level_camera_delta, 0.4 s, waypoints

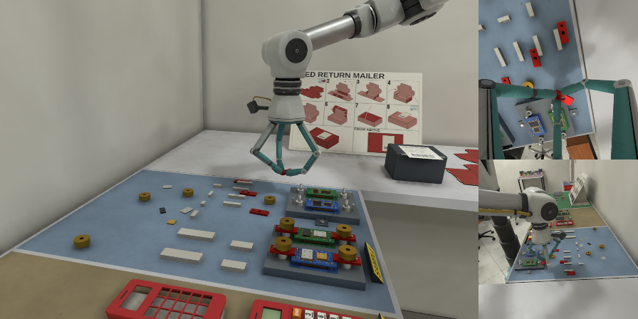R 105 271 694, 1 100 -1, 85 0 52, 13, tips 0 -10 164, 13 5 166, -13 5 167. Base. Camera 298, 0 30 95, 100 -2 0

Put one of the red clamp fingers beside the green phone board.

R537498485498425500487t500502499i490499496m510498496 B500500500
